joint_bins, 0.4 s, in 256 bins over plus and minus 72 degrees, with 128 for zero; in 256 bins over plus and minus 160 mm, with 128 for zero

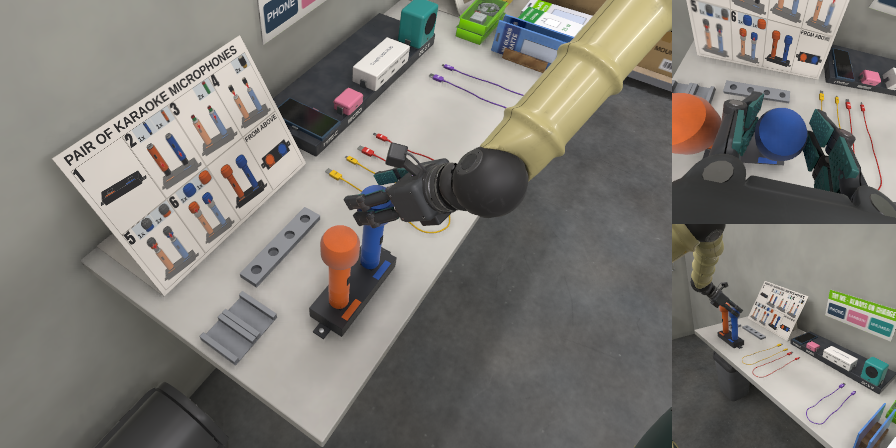R joints 128 16 57 126 58 61 114, 668 96 210, 71 13 -69, 16 -99 -1, 60. Torso joints 638. Base. Camera 287 470 815, 49 -38 -79, -61 -79 1

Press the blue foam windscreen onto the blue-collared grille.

128 128 128 128 128 128 128 163 128 128 128 128
